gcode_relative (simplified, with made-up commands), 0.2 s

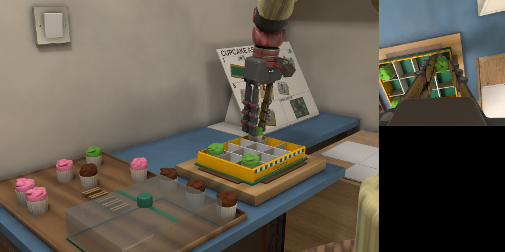R 340 -786 96, 10 -6 -99, -54 -84 0, 32. Camera 125 243 393, 35 -89 -28, -93 -36 0

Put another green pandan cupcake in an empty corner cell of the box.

G91 G1 X0.3 Y1.3 Z-7.8 A0.0 B0.0 C0.0 S29.5
